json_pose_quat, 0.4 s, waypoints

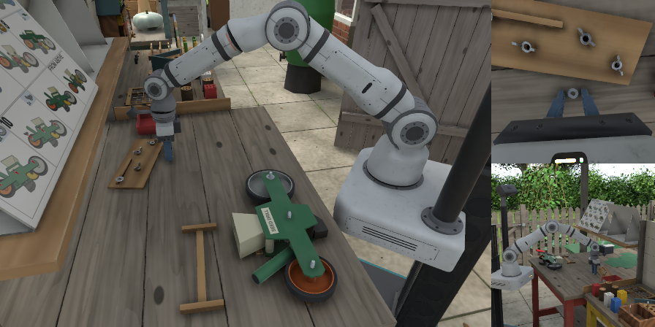R 682 252 15, 2 1 -100, 67 -74 0, 32. Base. Camera 51 865 568, 41 -71 -57, -87 -50 0
{"arm": {"position": [0.682, 0.252, 0.015], "rotation": [0.004, -0.933, -0.361, -0.011], "gripper": 0.032}, "base": [0.000, 0.000, 0.000]}

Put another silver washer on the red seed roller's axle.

{"arm": {"rotation": [0.000, -0.933, -0.361, 0.002]}}
